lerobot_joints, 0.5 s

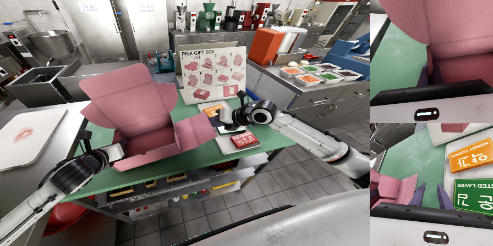R joints 17 58 -23 118 62 -55 49, 518 -227 46, 58 43 -69, -2 -84 -55, 39. L joints 26 44 -48 124 9 -66 66, 533 161 26, 79 -16 -60, -5 -98 20, 9. Torso joints 357. Base. Head -15 46. Camera 148 -22 477, 67 -19 -72, -27 -96 0
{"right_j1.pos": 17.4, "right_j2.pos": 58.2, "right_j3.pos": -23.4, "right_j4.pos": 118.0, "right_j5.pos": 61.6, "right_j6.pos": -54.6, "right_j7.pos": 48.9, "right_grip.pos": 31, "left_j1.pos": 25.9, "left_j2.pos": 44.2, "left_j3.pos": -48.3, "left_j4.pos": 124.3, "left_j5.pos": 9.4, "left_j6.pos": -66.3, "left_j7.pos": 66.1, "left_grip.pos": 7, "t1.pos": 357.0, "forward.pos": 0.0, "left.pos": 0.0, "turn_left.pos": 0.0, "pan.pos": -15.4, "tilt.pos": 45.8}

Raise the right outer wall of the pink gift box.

{"right_j1.pos": 21.8, "right_j2.pos": 52.1, "right_j3.pos": -24.8, "right_j4.pos": 123.1, "right_j5.pos": 53.5, "right_j6.pos": -59.8, "right_j7.pos": 59.0, "right_grip.pos": 51, "left_j1.pos": 26.6, "left_j2.pos": 42.8, "left_j3.pos": -49.7, "left_j4.pos": 124.2, "left_j5.pos": 7.3, "left_j6.pos": -68.9, "left_j7.pos": 64.9, "left_grip.pos": 4, "t1.pos": 357.0, "forward.pos": 0.0, "left.pos": -0.1, "turn_left.pos": 0.0, "pan.pos": -15.4, "tilt.pos": 45.8}
